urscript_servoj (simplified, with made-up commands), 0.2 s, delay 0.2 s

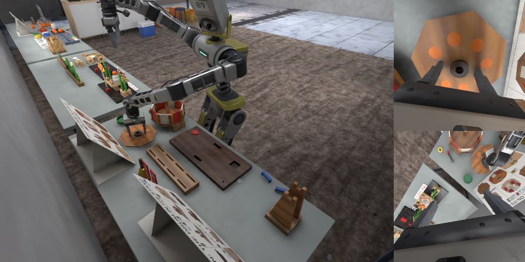R joints 127 26 -104 57 117 -110 52, 510 -210 472, 0 0 -100, 34 94 0, 110. L joints 77 -4 -108 42 94 -69 -52, 537 4 25, 0 0 -100, 99 -14 0, 74. Torso joints 437. Base. Camera 623 1008 800, -33 -70 -63, -90 43 -1
right: servoj([2.2185, 0.4542, -1.8213, 0.9973, 2.0418, -1.9214, 0.9044])
right: rq_move(0)
left: servoj([1.3394, -0.0612, -1.8863, 0.7257, 1.6347, -1.1989, -0.9030])
left: rq_move(84)
set_torso([0.437])
set_base([0.000, 0.000, 0.0000])

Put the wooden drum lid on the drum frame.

left: servoj([1.3392, -0.0612, -1.8860, 0.7248, 1.6347, -1.1992, -0.9038])
left: rq_move(254)
set_base([0.000, 0.000, -0.0001])
